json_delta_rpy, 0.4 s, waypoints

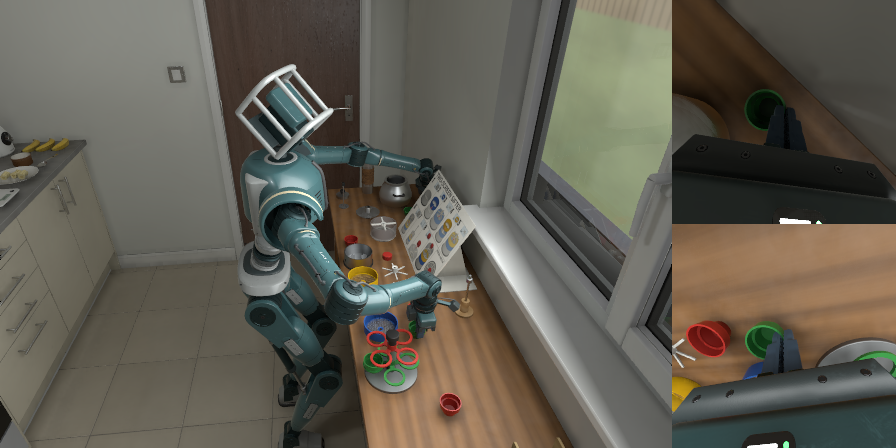R 406 -337 35, 0 12 -99, 0 -99 -12, 3. L 652 436 41, 23 28 -93, 50 -86 -13, 3. Base. Camera 80 -1322 1057, 7 85 -53, 99 -10 -3

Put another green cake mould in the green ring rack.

{"right": {"position": {"x": 10.9, "y": -0.1, "z": 88.8}, "grip": 0.00}, "left": {"position": {"x": -20.7, "y": -0.5, "z": 132.2}, "rotation": {"roll": 0.1, "pitch": 0.0, "yaw": 0.0}, "grip": 0.00}, "base": {"forward": 0.0, "left": -0.1, "turn_left": 0.0}}
